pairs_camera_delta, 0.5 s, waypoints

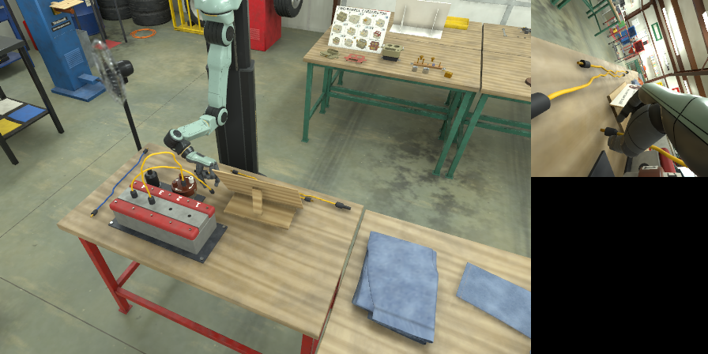R -254 31 1658, 16 97 20, 98 -12 -17, 18, tips 20 30 149, 20 82 150, 8 53 90, -13 48 80. Base. Camera 1186, -2 -74 -67

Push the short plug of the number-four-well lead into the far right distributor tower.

position x=+4 y=+25 z=+4 rotation rx=-0.5 ry=+0.1 rz=+0.0 grip=-1 thumb thumb_x=+0 thumb_y=+0 thumb_z=+0 index index_x=+0 index_y=+0 index_z=+0 middle middle_x=+0 middle_y=+0 middle_z=+0 ring ring_x=+0 ring_y=+0 ring_z=+0 | base forward=+0 left=+0 turn_left=+0.0
